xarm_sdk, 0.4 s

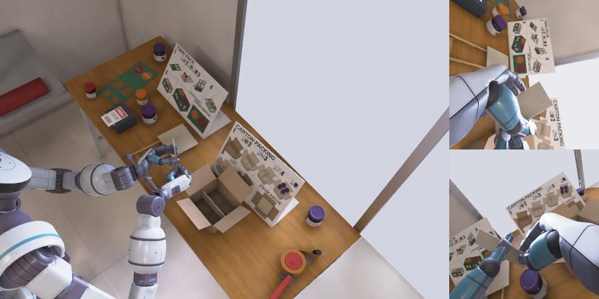R 721 -110 213, 45 73 -51, 85 -52 1, 0, tips 21 48 152, 30 66 154, 6 67 153. L 746 -57 245, 86 -51 -1, -44 -75 50, 81, tips 21 -7 153, 30 -109 154, 6 -108 154. Base. Camera 244 -902 1828, 37 39 -84, 77 -63 5
right.set_servo_cartesian([721.1, -110.2, 213.2, 179.3, -59.5, 59.1])
right.set_gripper_position(0)
right.move_thumb(21.3, 48.0, 152.5)
right.move_index(29.6, 66.0, 154.3)
right.move_middle(5.6, 67.4, 153.4)
left.set_servo_cartesian([746.0, -56.6, 245.4, 91.2, -60.2, 58.3])
left.set_gripper_position(576)
left.move_thumb(20.9, -7.2, 153.0)
left.move_index(30.3, -108.7, 154.3)
left.move_middle(6.0, -107.8, 154.0)
base.move(0.0, 0.0, 0.0)

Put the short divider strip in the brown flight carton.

right.set_servo_cartesian([721.1, -110.2, 213.2, 179.2, -59.5, 59.1])
right.move_thumb(22.6, 60.0, 148.6)
right.move_index(29.2, 56.3, 150.6)
right.move_middle(5.8, 64.4, 152.0)
left.set_servo_cartesian([746.4, -54.6, 245.6, 91.1, -60.2, 58.4])
left.set_gripper_position(590)
left.move_thumb(21.0, -6.0, 153.0)
left.move_index(30.2, -109.5, 154.3)
left.move_middle(6.0, -108.6, 154.0)
base.move(0.0, 0.1, 0.0)
